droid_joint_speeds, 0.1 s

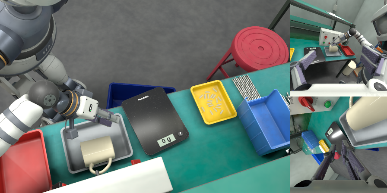R joints 125 62 101 135 -100 -70 -25, 428 -137 905, 55 36 -75, -79 -8 -61, 18. L joints 113 99 125 129 -17 -52 156, 302 179 1081, 29 -94 -20, -87 -34 36, 120. Torso joints 362. Camera 608 -410 1696, -14 44 -89, 89 45 8

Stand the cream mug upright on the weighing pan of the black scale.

[0.28, -0.08, -0.06, 0.20, 0.17, -0.66, 1.36, 0.52, 0.00, 0.01, -0.01, -0.01, 0.01, -0.01, -0.02, 0.00, 0.000]
